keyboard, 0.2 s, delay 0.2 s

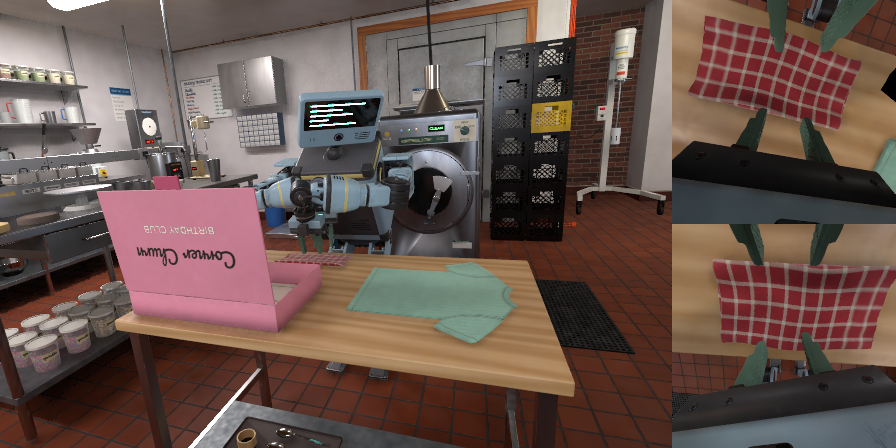R -77 390 1309, -2 98 -22, -100 -1 6, 47. L -109 378 1210, 7 97 22, 95 0 -30, 47. Base. Camera 436, -2 24 97, 100 7 0

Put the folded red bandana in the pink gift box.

R> a7 w1 k1 e4 L> a5 f4 w4
